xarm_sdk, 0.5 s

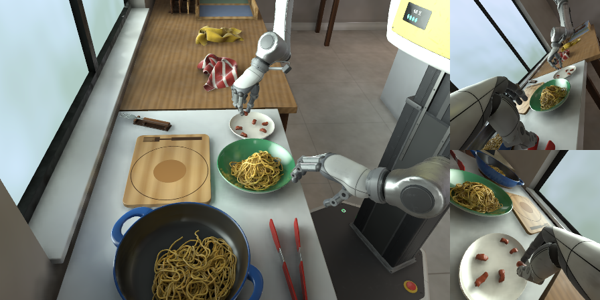R 357 -389 53, 0 -1 -100, 98 21 0, 1, tips 16 38 134, 17 63 136, 7 47 75, -11 44 66. L 416 82 157, 18 -39 -91, -38 82 -43, 69, tips 12 -8 134, 25 -94 135, 6 -94 135, -12 -94 131. Base. Camera 816 466 705, -31 -69 -65, -92 40 2
right.set_servo_cartesian([357.2, -389.4, 53.2, 179.9, 0.5, 102.0])
right.set_gripper_position(8)
right.move_thumb(16.4, 37.7, 134.2)
right.move_index(17.0, 62.5, 135.7)
right.move_middle(6.9, 47.2, 74.7)
right.move_ring(-10.7, 43.5, 66.4)
left.set_servo_cartesian([416.1, 81.6, 157.1, -154.8, 0.1, -155.1])
left.set_gripper_position(567)
left.move_thumb(11.7, -8.4, 133.8)
left.move_index(24.9, -93.6, 135.5)
left.move_middle(6.3, -93.9, 134.8)
left.move_ring(-11.6, -94.1, 131.2)
base.move(0.0, 0.0, 0.0)

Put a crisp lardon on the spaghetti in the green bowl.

right.set_servo_cartesian([380.9, -305.2, 110.0, 179.9, 0.4, 102.1])
right.set_gripper_position(0)
right.move_thumb(16.4, 45.7, 132.2)
right.move_index(18.0, 55.0, 133.4)
right.move_middle(6.9, 47.2, 71.3)
right.move_ring(-10.7, 44.0, 63.4)
left.set_servo_cartesian([416.0, 81.9, 157.0, -154.8, 0.1, -155.1])
left.move_thumb(11.5, -8.5, 133.8)
left.move_index(24.7, -94.1, 135.2)
left.move_middle(6.6, -93.9, 135.0)
left.move_ring(-11.3, -94.1, 131.3)
base.move(0.0, 0.1, 0.0)
